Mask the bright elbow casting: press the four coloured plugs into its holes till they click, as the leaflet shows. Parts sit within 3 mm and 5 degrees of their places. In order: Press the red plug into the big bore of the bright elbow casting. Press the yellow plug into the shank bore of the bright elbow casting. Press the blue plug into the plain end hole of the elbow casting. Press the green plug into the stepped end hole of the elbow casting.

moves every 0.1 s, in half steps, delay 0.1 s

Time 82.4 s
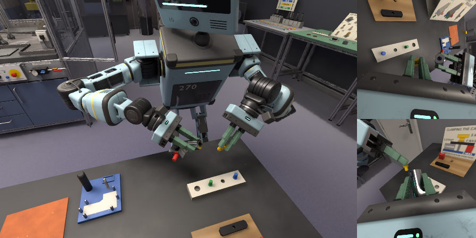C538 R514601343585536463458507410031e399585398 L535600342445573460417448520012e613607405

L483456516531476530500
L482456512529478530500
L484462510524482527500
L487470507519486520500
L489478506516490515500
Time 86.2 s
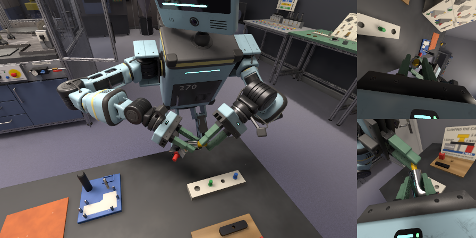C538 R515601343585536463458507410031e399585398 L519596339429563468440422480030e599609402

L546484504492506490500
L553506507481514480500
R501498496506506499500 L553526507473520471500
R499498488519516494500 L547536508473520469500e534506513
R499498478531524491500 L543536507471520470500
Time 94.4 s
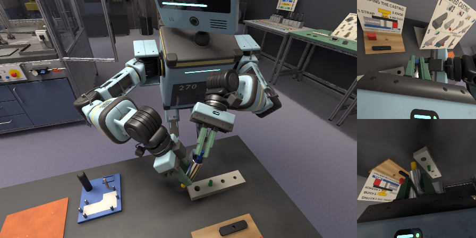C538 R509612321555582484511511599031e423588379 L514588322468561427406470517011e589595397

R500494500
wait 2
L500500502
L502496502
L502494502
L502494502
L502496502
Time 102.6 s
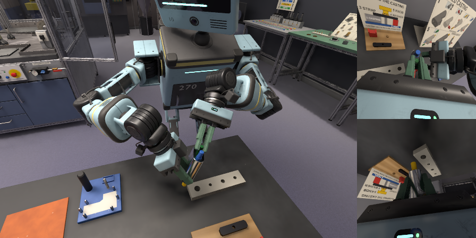C538 R509611321556582484511511599031e423587379 L514588328468559426406470517010e591598397

hold
hold
L500500500
L502498502
L513482513500502500500
R498498500500498502500 L526468527499506496500
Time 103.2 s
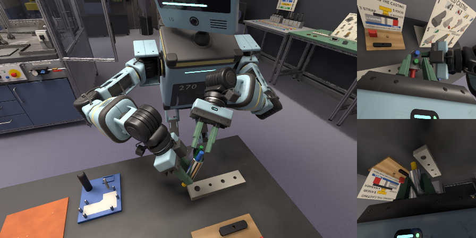C538 R509611321556582484511512599031e423588379 L515588328468559426406470517030e591598397

R487502497496490509500 L540478534499518488500
R476506493490482519500 L552496533500528480500
R463510490484474530500 L557512528501534477500
R454510488482468537500 L557518526501536475500
R450510486480466539500e503472495 L557520526501536475500
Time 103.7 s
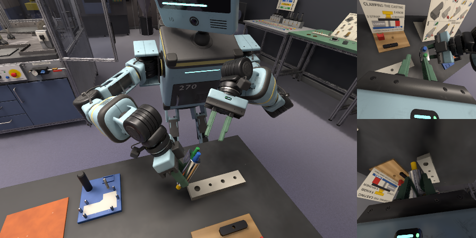C538 R504613320546587485497519598031e424586378 L526584336462563432408482534030e604596399

R450510486480464539500 L555518525499534476500
R452510486480466539500 L544514521500528482500
R456510487480466539500 L532510515501520485500
R456510487480464539500 L518506508500512492500
R457510489480464539500
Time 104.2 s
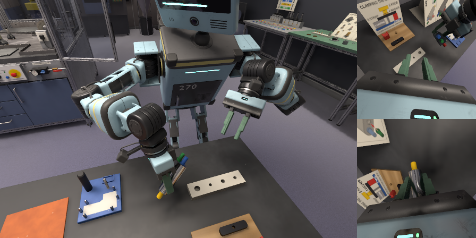C538 R491616316518596477457529586031e424580377 L538589342458570442419499559030e617596403

R459510489480466537500
R463510490480466537500
R463510490480466539500
R463508492480466539500
R464510494482464537500
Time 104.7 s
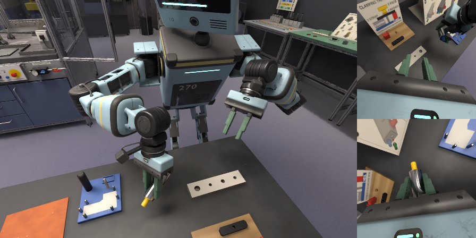C538 R481619313494592460423521560031e421578379 L539589342457570443420500560030e618596403

R466516493482466537500e478496513 L500500500
R472540494484472530500
R481562496489480523500
R490564500495490513500
R498552500
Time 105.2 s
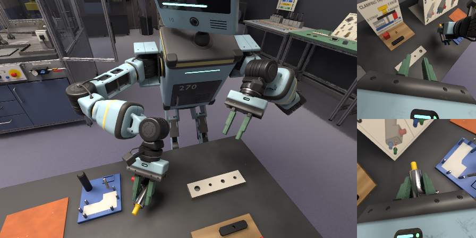C538 R472628311481580443406502534031e417581382 L539589342457570443420500560030e618596403

R502536502
R500526502
R500512500
hold
hold
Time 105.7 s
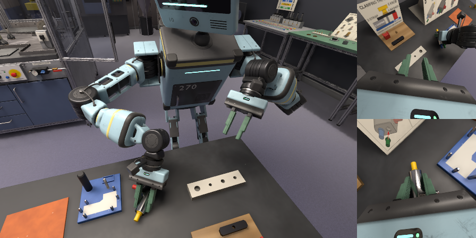C538 R472637311480579442406500533031e417585382 L539589342457570443420500560030e618596403

R500500500
hold
hold
hold
R500498500
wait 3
R500498500500500500523
R500500500
hold
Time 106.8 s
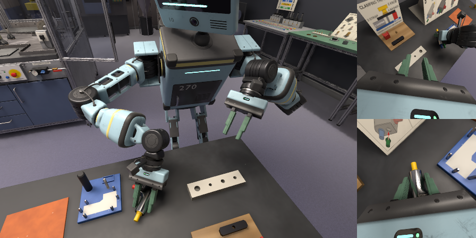C538 R472637311480579442406500533047e417585382 L539589342457570443420500560030e618596403

hold
hold
R501488506
R505466513
R510438525
R512416534
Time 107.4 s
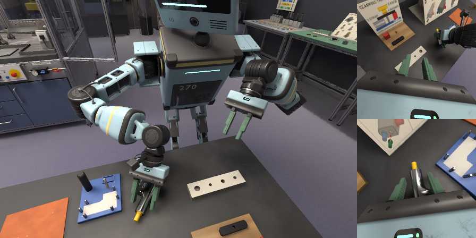C538 R473632313480579442406500533054e417584382 L539589342457570443420500560030e618596403

R513406542
R516406546e498456500
R515418542
R512436534
R507460521500500500500
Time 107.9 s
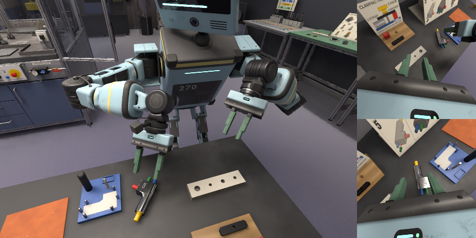C538 R477609324480579442405500533054e415574383 L539589342457570443420500560030e618596403

R502484508
hold
hold
hold
hold
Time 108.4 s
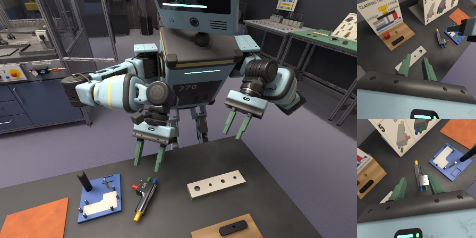C538 R477606325480579442405500533054e415572383 L539589342457570443420500560030e618596403

hold
hold
hold
hold
hold
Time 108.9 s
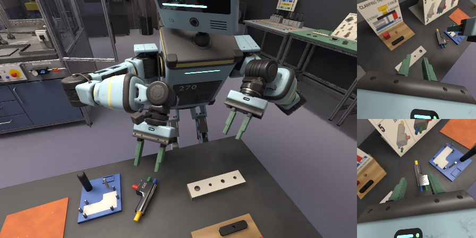C538 R477606325480579442405500533054e416572383 L539589342457570443420500560030e618596403

done
